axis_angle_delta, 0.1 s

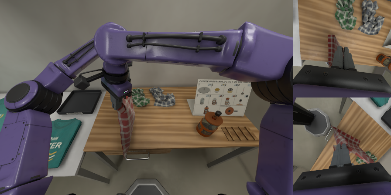R 373 114 1261, 0 20 -98, 68 72 14, 2. L 620 113 1238, 18 -9 -98, 3 -100 9, 6. Base. Head 0 45. Camera 131 0 1544, 71 0 -71, 0 -100 0

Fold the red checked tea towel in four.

right position: 0.0 0.0 0.0; rotation: -0.48 0.83 0.29 0.1; gripper: 0.1
left position: 0.0 0.0 0.0; rotation: 1.00 0.07 -0.02 0.3; gripper: 0.0
base: 0.0 0.0 0.0
head: 0.1 0.0
